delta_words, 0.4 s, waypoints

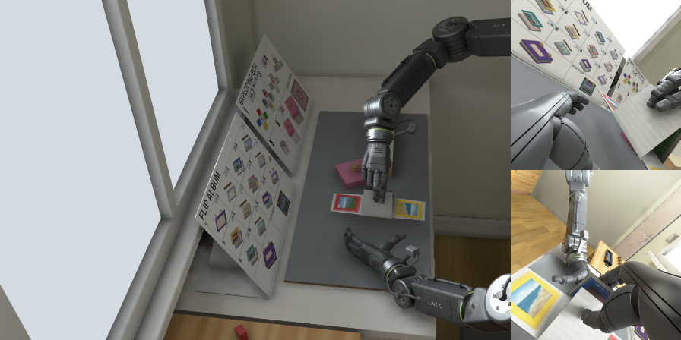R 209 1009 1124, -3 98 -21, -25 -21 -95, 37, tips 15 30 104, 18 84 106, 3 75 107, -10 49 102, -18 33 50. L 187 1085 1060, 24 9 97, 97 0 -24, 81, tips 13 28 93, 18 -106 93, 3 -106 95, -11 -106 91, -25 -102 74. Base. Camera 1901, -6 63 77, 100 10 0

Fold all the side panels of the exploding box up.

R down 20 away 1 tipright 1 close 15t501506498i500498501m500492499r500499499l500500500 L right 14 away 46 tipaway 0t500496503i500506505m500508506r500507506l501505505 B500500500
